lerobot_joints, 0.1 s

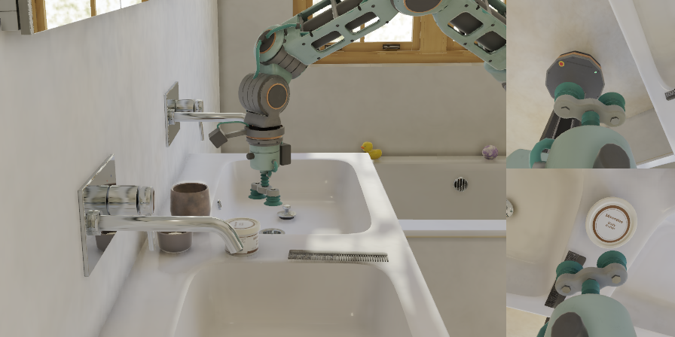R joints 123 4 -54 92 -50 -31 2, 507 -511 101, 0 0 -100, -14 -99 0, 40. L joints 147 -5 53 97 39 -52 17, 458 -34 255, 0 0 -100, 0 -100 0, 40. Torso joints 685. Camera 1386 416 507, -65 -71 -26, -73 68 -1
{"right_j1.pos": 122.5, "right_j2.pos": 4.2, "right_j3.pos": -53.7, "right_j4.pos": 91.8, "right_j5.pos": -50.2, "right_j6.pos": -31.2, "right_j7.pos": 1.7, "right_grip.pos": 100, "left_j1.pos": 146.8, "left_j2.pos": -5.2, "left_j3.pos": 53.2, "left_j4.pos": 96.5, "left_j5.pos": 39.4, "left_j6.pos": -51.6, "left_j7.pos": 16.8, "left_grip.pos": 100, "t1.pos": 685.4}

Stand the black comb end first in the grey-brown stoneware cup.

{"right_j1.pos": 121.9, "right_j2.pos": 1.7, "right_j3.pos": -55.3, "right_j4.pos": 95.1, "right_j5.pos": -51.9, "right_j6.pos": -28.9, "right_j7.pos": -7.9, "right_grip.pos": 100, "left_j1.pos": 146.7, "left_j2.pos": -5.2, "left_j3.pos": 53.2, "left_j4.pos": 96.5, "left_j5.pos": 39.3, "left_j6.pos": -51.5, "left_j7.pos": 16.9, "left_grip.pos": 100, "t1.pos": 685.4}
